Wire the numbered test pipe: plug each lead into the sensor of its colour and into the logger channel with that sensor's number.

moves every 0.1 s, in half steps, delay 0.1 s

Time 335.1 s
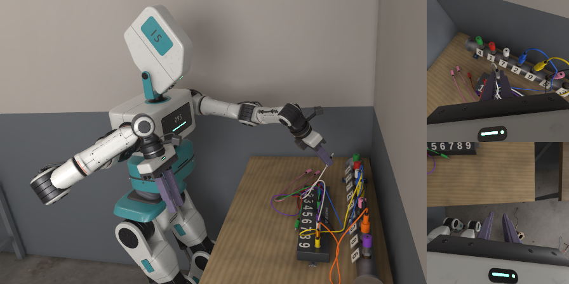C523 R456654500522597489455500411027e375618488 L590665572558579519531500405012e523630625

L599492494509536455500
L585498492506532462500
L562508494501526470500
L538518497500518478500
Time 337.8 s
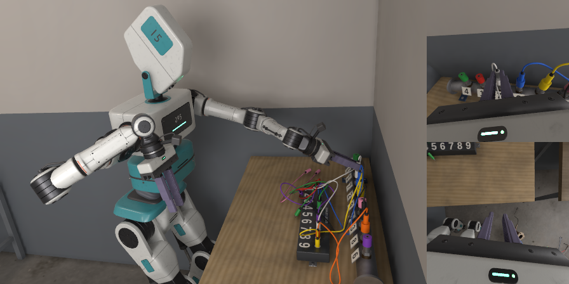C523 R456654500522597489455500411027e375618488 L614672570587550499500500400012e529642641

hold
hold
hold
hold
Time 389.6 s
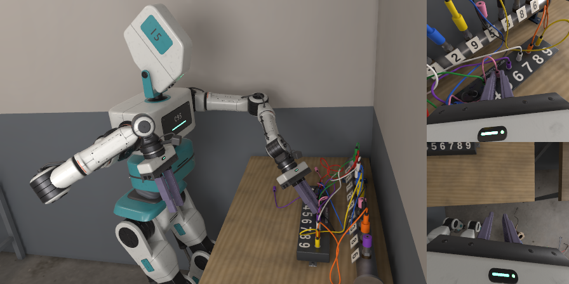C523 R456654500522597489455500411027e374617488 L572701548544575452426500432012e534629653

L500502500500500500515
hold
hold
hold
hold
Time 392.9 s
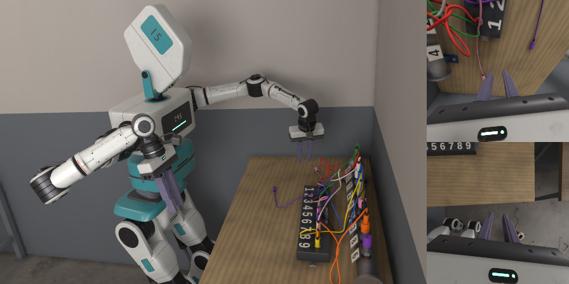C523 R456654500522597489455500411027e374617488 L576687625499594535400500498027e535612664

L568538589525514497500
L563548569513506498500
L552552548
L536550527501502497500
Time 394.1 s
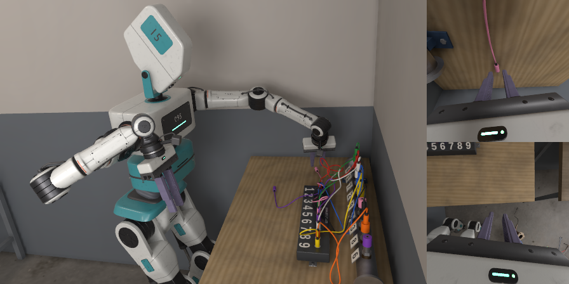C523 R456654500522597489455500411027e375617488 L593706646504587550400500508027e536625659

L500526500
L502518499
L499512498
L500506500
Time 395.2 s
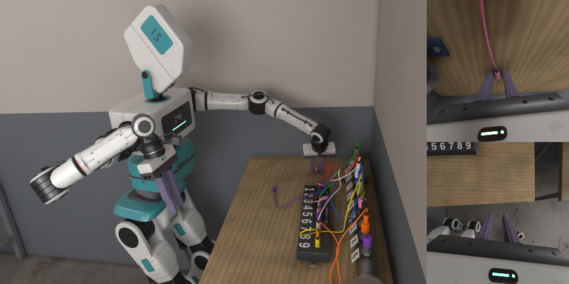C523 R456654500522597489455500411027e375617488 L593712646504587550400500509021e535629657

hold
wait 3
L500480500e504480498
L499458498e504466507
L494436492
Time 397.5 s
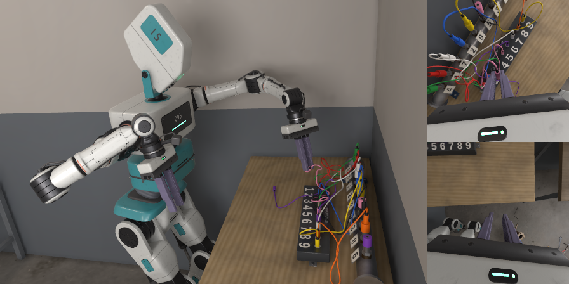C523 R456654500522597489455500411027e374617488 L570670568515594469410500456013e535608660

L550488375461474475500
L565492383462474472500e488518435
L580496394464474471500e483526428
L587498410467474469500e477534422
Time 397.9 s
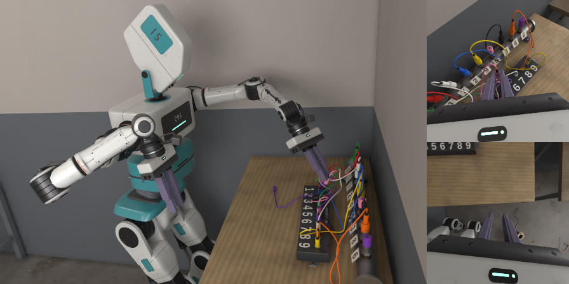C523 R456654500522597489455500411027e374617488 L580668541539577449421500438013e533611647

L586500426471476472500e472542425
L571496445477482476500e471534432
L550496466483486479500e476526452
L528496484e488518475
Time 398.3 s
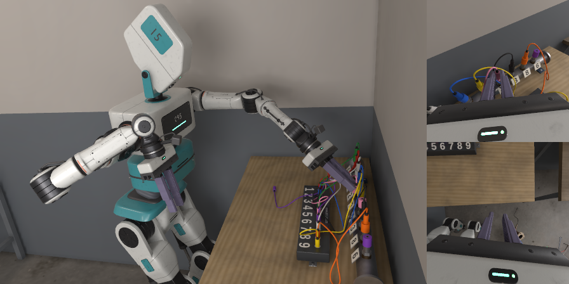C523 R456654500522597489455500411027e375617488 L597667524561556444433499426013e527619631

hold
L503498501501500497500
hold
hold
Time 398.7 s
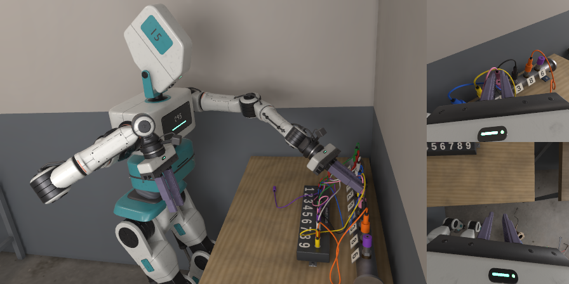C523 R456653500522597489455500411027e375617488 L601666522566550444435500424013e525621627

hold
hold
L499508503
L499518503
L499520503
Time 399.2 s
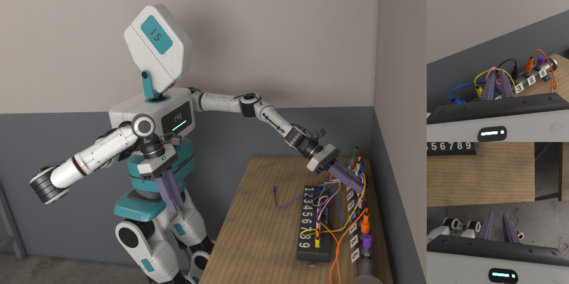C523 R456654500522597489455500411027e374617488 L601667522566550444435500424013e525621628

L498518501
L500518500
L500520500
L498522501
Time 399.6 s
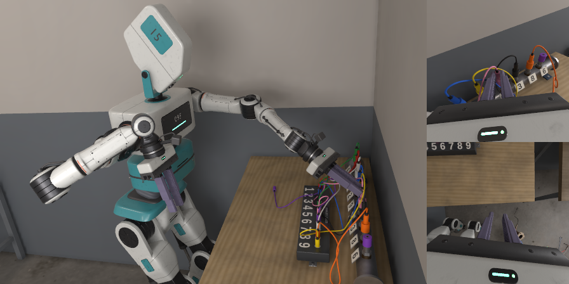C523 R455653500522597489455500411027e374617488 L601670523566549444435500424013e525623628

hold
hold
L498526501
L498534501
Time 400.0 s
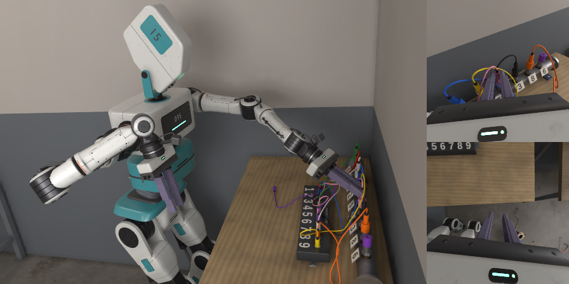C523 R455653500522597489455500411027e374617488 L601670522567548443435500424013e525624628

L498542501
L498548501
hold
L498536501
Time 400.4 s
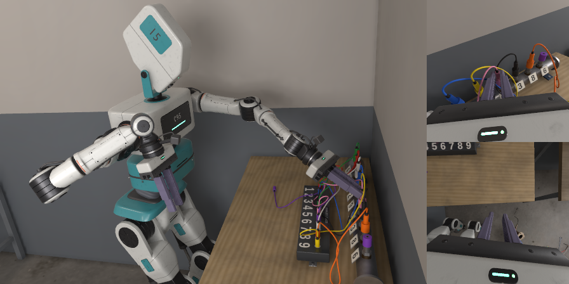C523 R455653500522597489455500411027e374617488 L601672522567547443435501424013e525626628

L498522501
L498508501
L498504501
hold
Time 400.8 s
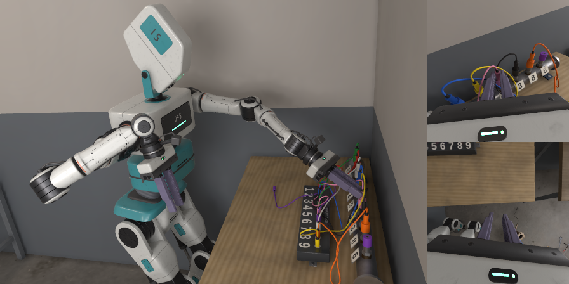C523 R456654500522597489455500411027e374618488 L601672522567549443435500424013e525625628

hold
hold
L498504501501500502514
hold
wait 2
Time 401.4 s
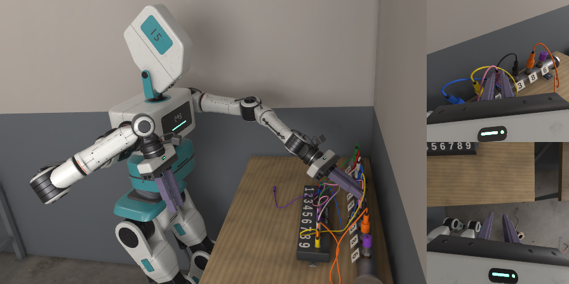C523 R456653500522597489455500411027e375617488 L601672522566549444435500424013e525625628

hold
hold
hold
hold
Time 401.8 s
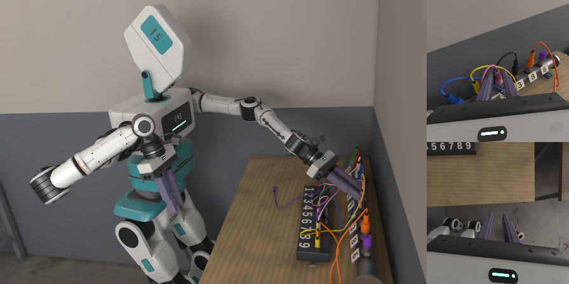C523 R456654500522597489455500411027e375617488 L600673522566550444435500424026e525625627

L489490514e514480520
L476478532
L470466557
L473458578502498504500
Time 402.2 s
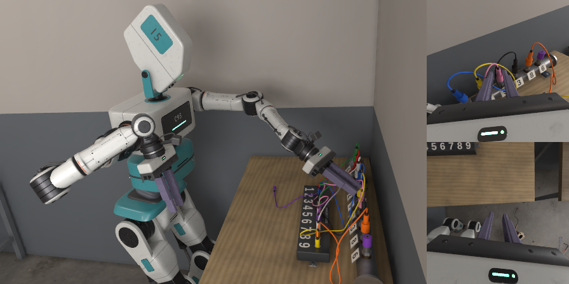C523 R456654500522597489455500411027e374617488 L597669527566550444435500424026e528621633

L482450596507488510500e523442582
L487448609512478516500e511434568
L487448615516470523500e502436555
L492448620519466529500e496442546
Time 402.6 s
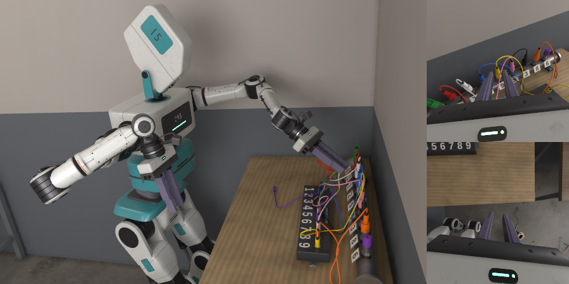C523 R456654500522597489455500411027e375617488 L593659549567558455444500417027e534610651

L495448621518464531500e493448539
L493448622514464533500e492454537
L495448621512464534500e490458534
L495448621510464535500
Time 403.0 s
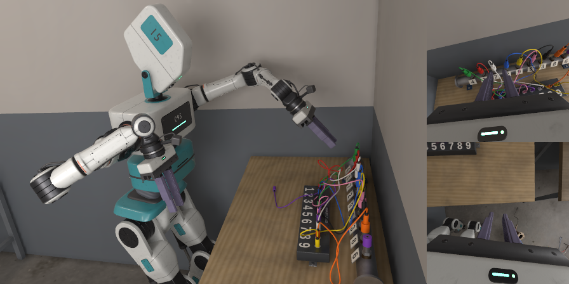C523 R456654500522597489455500411027e374617488 L592647575561577479468499405027e532598661

L494446619509464536500
L495446618506464535500
L495446614503464534500
L494448605502468532500
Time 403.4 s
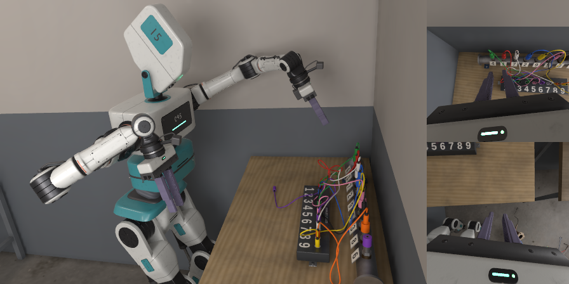C523 R456654500522597489455500411027e374617488 L591635601542591497495499400027e530592668

L494458588500474527500e491478509
L497466566499480521500
L498482537501488511500
L499496512
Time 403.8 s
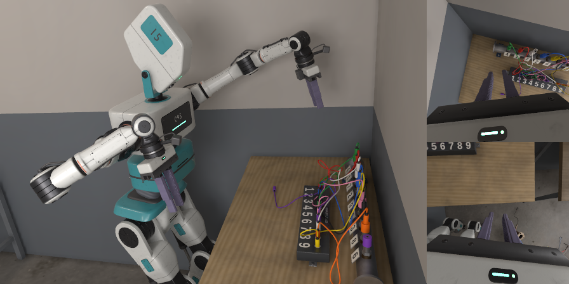C523 R456654500522597489455500411027e374617488 L590626618525597502513499401027e528588671

hold
L502500499
hold
hold
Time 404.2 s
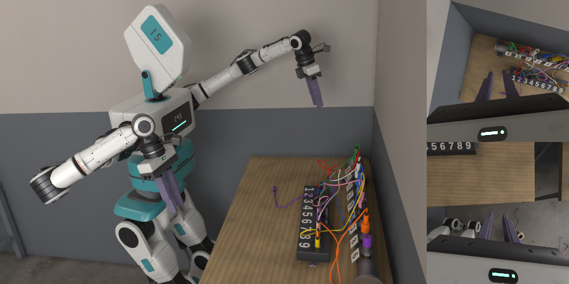C523 R456654500522597489455500411027e374617488 L590626619525597503514500401027e528588671

R502500499
R507498496500504500500
R513496496501508502500
R522496494503512501500
R531496491503516501500
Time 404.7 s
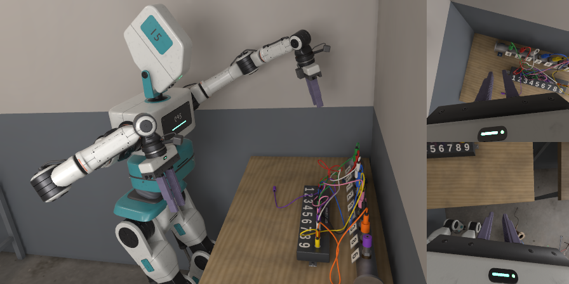C523 R457653500521597489453500412027e376615487 L590626619525597504514500401027e528588670

R541494493503518501500
R553496494504520500500e545462491
R564498498505522497500e558468492
R576504505505524497500e570464493
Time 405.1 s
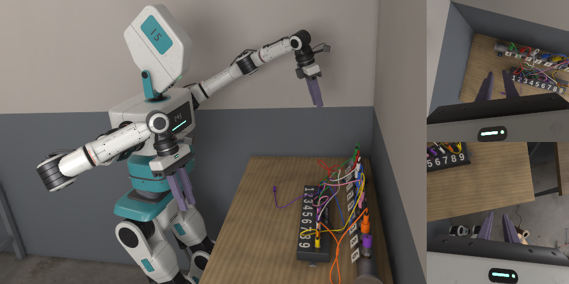C523 R466652498519598489441502419027e384607486 L590626619525597503514500401027e528588670

R587510513505526497500e582464495
R597516526510526497500e593472499
R606526539512526497500e602482504
R611536555515526495500e609494509
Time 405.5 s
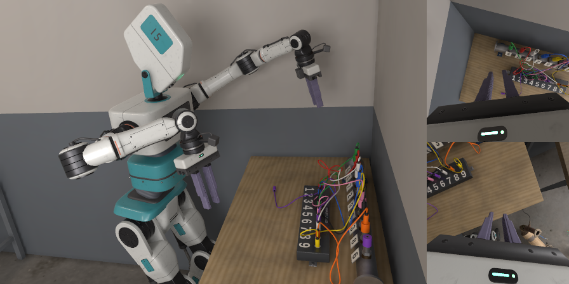C523 R485654501517598491427507432027e402599485 L590626619525597503514500401027e528588671

R616548573518526496500e614508515
R616558590521526497500e618522522
R613566607526526498500e615532530
R605572623529528499500e612546538
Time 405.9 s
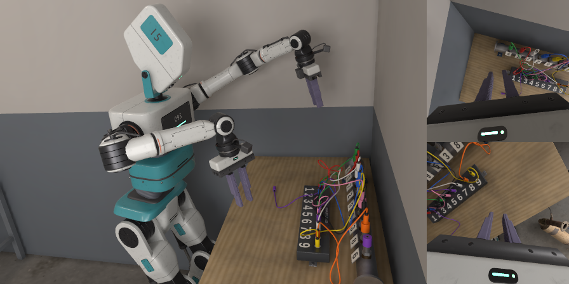C523 R510665517517598500415515450027e428600488 L590626619525597504514500401027e528588670

R594576637531528500500e604560545
R580576650533526504500e594568552
R568574656534528506500e584574557
R554570656535528507500e574572560
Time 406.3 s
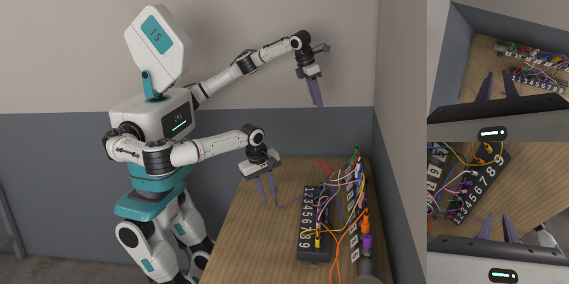C523 R530681546516597519406521473027e453612499 L590626619525597504514500401027e528588670

R540562654534526510500e560570564
R529554651534524510500e549570563
R519544640532524511500e535568558
R512536625529522513500e527556556
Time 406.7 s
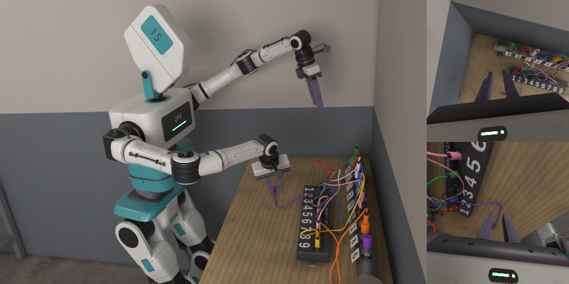C523 R540695580514590540401516498027e467628513 L590626619525597503514500401027e528588670

R507528610524520513500e521548552
R503522592521516512500e515542544
R499514572516512510500e508532534
R500510549512508507500
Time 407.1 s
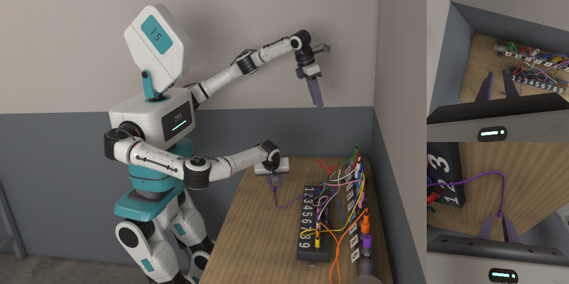C523 R542702605512583555401505515027e472639525 L590626619525597503514500401027e528588670

R501506529508506503500
R499502512
R499500503500500500500
hold
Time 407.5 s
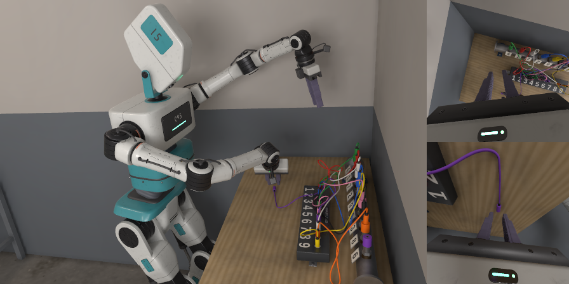C523 R541703613512580559402500519027e473642529 L590626619525597503514500401027e528588670

hold
R499516498500496500500
R499532498500492500500
R500536500
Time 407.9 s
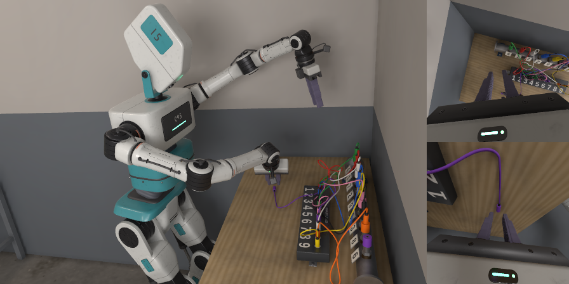C523 R541704613511580559402500518027e473643530 L590626619525597503514500401027e528588670

R501528502
R500518500
R502510499
hold
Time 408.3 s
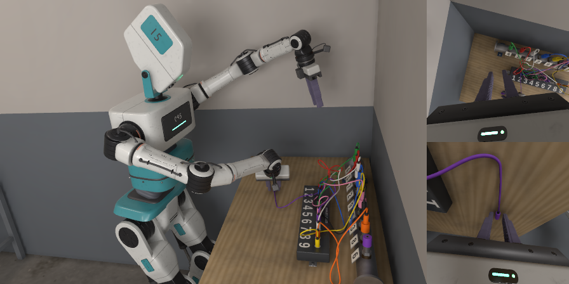C523 R541711613509580560401500516027e473646532 L590626619525597503514500401027e528588670

hold
R500504500
hold
R500504500500500500474
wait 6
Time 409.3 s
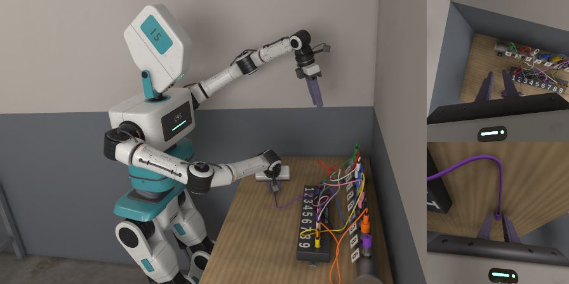C523 R542711613509580560401500516027e473647532 L590626619525597503514500401027e528588670

hold
hold
hold
R500484500
R500462496497498499500
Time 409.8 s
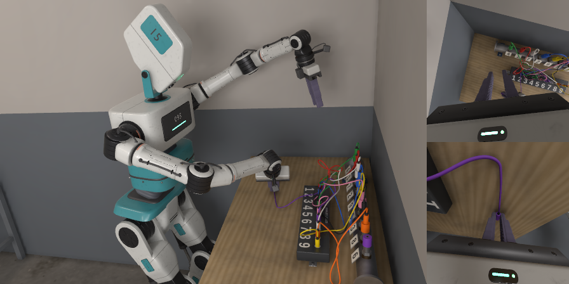C523 R541711613509580560401500516012e473647532 L590626619525597503514500401027e528588670

R497440484491492500500
R490428467484486503500
R485424438475480503500
R478428410470474502500
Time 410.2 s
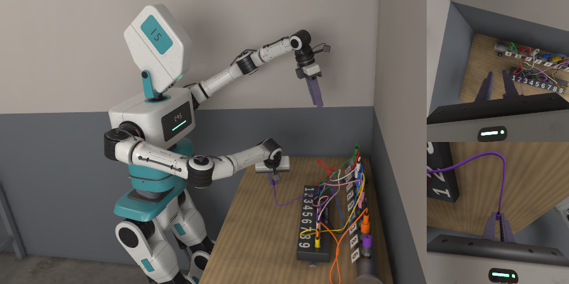C523 R541699609506583555401501510012e474638530 L590626619525597503514500401027e528588670

R474436392467472501500
R475446385467472501500
R479456379466472499500
R483462375464472495500
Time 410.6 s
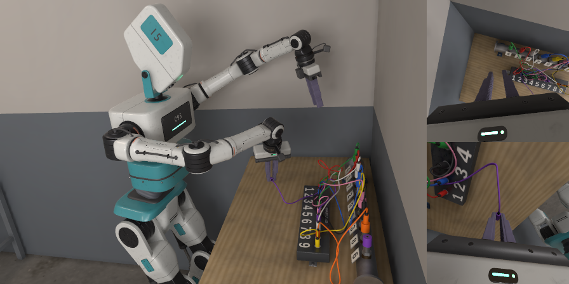C523 R536685587498594534400501490012e474624524 L590626619525597503514500401027e528588670

R493464372465472493500
R502466372465472493500
R511470372467474492500
R520472372468474489500
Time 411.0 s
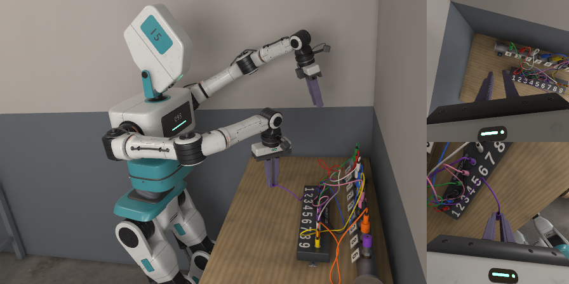C523 R534677559498600508405501469012e469614517 L590626619525597503514500401027e528588670

R530474374469472486500
R537476375468472485500
R545478378469474482500
R550480380471474481500
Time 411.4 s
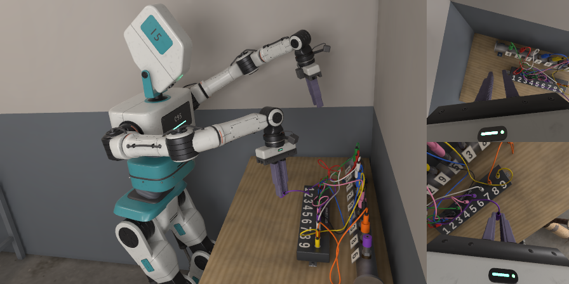C523 R540671531509598485413500450012e465608512 L590626619525597503514500401027e528588670

R556480381472472480500
R559482384473472477500
R564484389474472475500
R570486392476472474500
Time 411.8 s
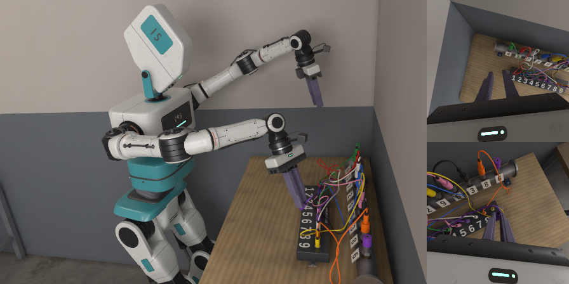C523 R552667505528591469426500433012e460607507 L590626619525597503514500401027e528588671

R584492403478474473500
R595498416480474472500
R599506434479472470500
R598508450481472469500
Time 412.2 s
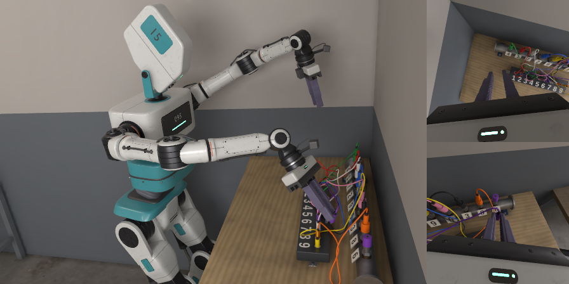C523 R569665483551578463441500419012e460612505 L590626619525597503514500401027e528588671

R579508466487478473500
R554508478492484479500
R529504490496492487500
R510502497
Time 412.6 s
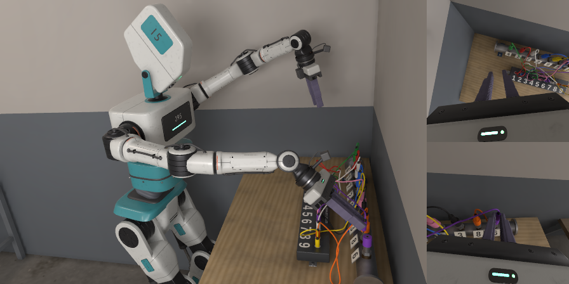C523 R586667475570563466456499410012e465621510 L590626619525597503514500401027e528588671

hold
hold
R500508500
R499514503
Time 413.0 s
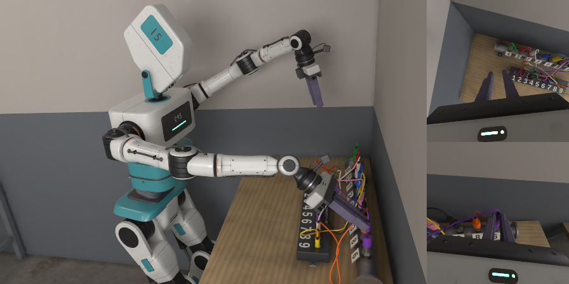C523 R587667475572560466457500410012e465621510 L590626619525597503514500401027e528588670

R499518503
R500516500
R500516500
R500518500
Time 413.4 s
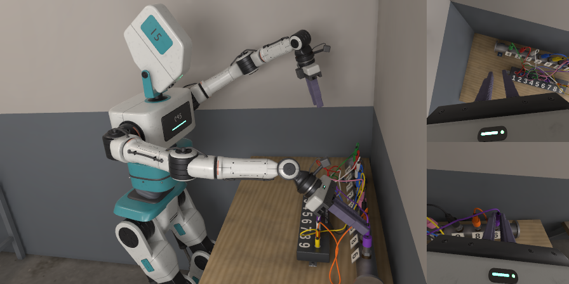C523 R587670475572560466457500410012e465623510 L590626619525597503514500401027e528588670

R500518500
hold
hold
R498520501
R498528501
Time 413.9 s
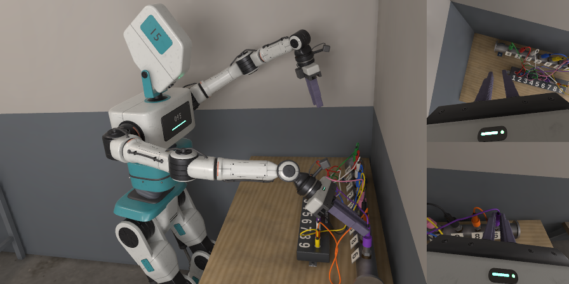C523 R587671475573560466457500410012e465624510 L590626619525597503514500401027e528588670

R498536501
R498538501
R498534501
R498532501
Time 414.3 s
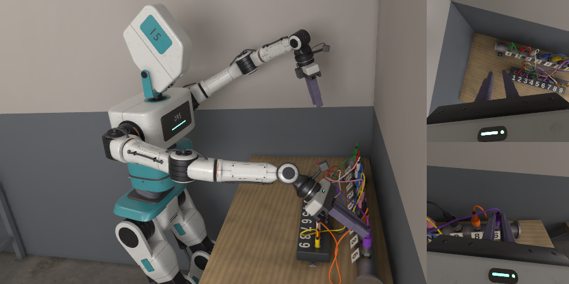C523 R587672475573558465457500410013e465625510 L590626619525597503514500401027e528588671

R498518501
R500506500
R500502500
hold
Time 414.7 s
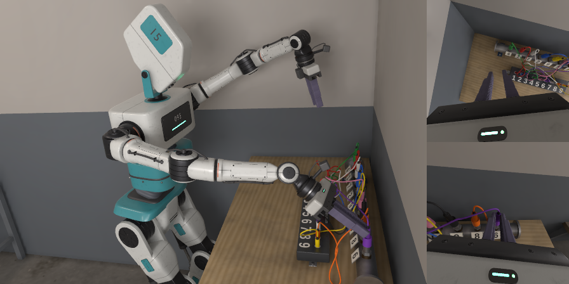C523 R587672475573560466457500410012e465624510 L590626619525597503514500401027e528588671

hold
R500502500500500500515
hold
hold
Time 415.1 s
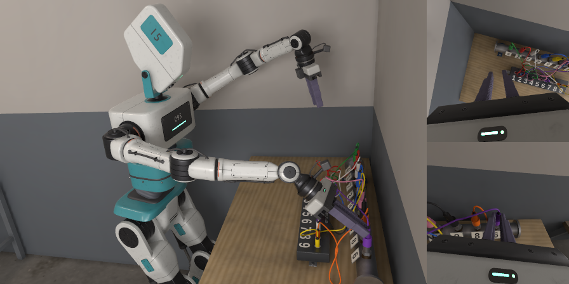C523 R587672475572560466457500410012e465624511 L590626619525597503514500401027e528588670

hold
hold
hold
hold
hold
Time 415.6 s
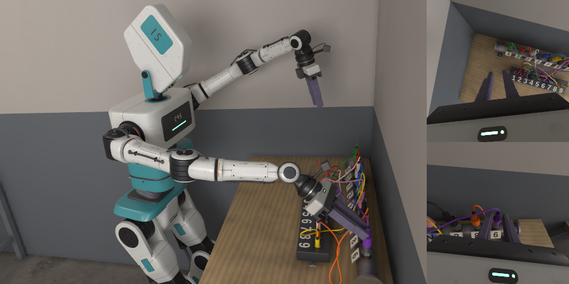C523 R587672475572560466457500410027e465624511 L590626619525597503514500401027e528588670

R484488508
R466474517
R449458523
R439446530501500502500
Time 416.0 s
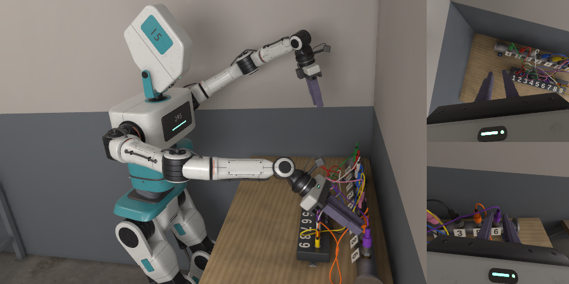C523 R582668477572560466457500410027e461621505 L590626619525597503514500401027e528588670

R431438532504500507500
R427432533505500511500
R428428535508500516500e455442480
R430426534510500520500
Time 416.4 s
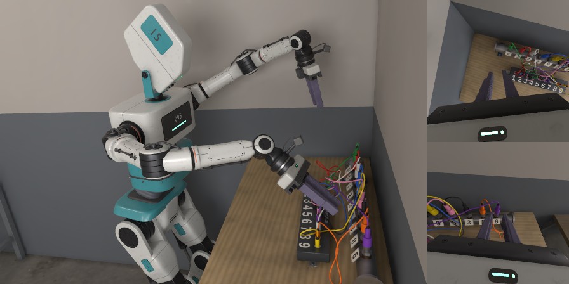C523 R567654484569564467457500410027e448612495 L590626619525597503514500401027e528588670

R430426534510500520500
R431426532510498520500
R443436528509498518500
R455450522507500514500
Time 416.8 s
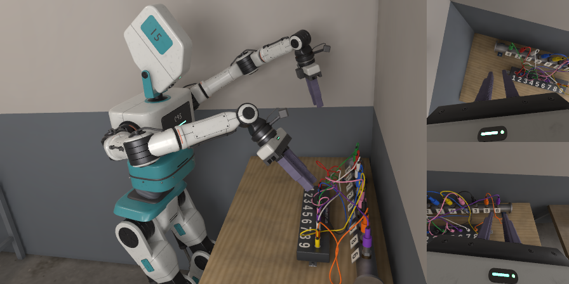C523 R552638491560575472457500410027e440600493 L590626619525597503514500401027e528588670

R476472514504500509500
R491490504
hold
hold
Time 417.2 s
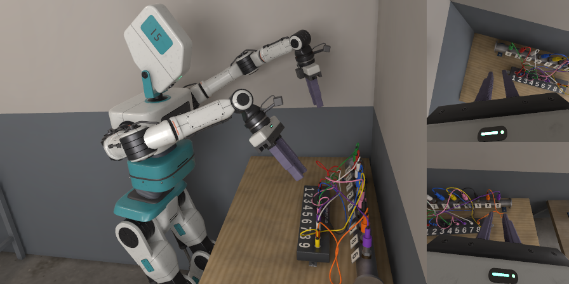C523 R547633494556579474457500410027e439596494 L590626619525597503514500401027e528588670

hold
hold
hold
hold
